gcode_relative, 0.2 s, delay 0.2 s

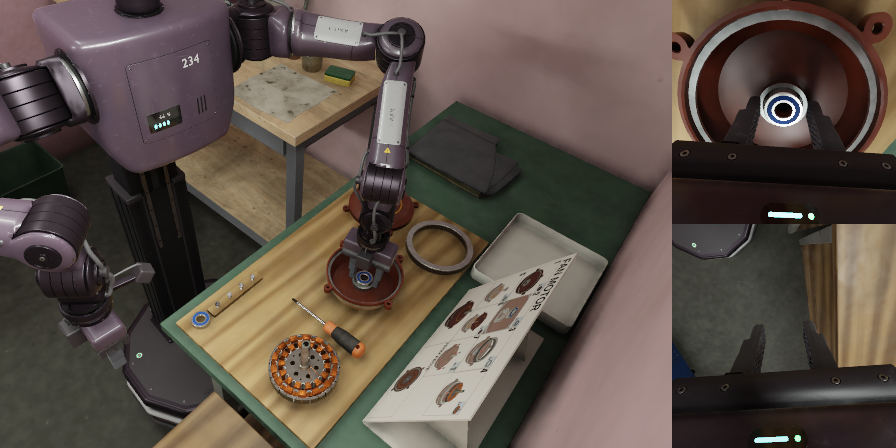R 360 -309 174, 0 0 -100, 100 0 0, 39. L 473 209 40, 0 0 -100, 94 34 0, 48. Base. Camera 865 -371 924, -45 53 -72, 70 71 8

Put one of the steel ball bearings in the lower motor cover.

T2 G91 G1 X0.1 Y-0.1 Z4.9 A0.0 B0.0 C0.0 S48.6
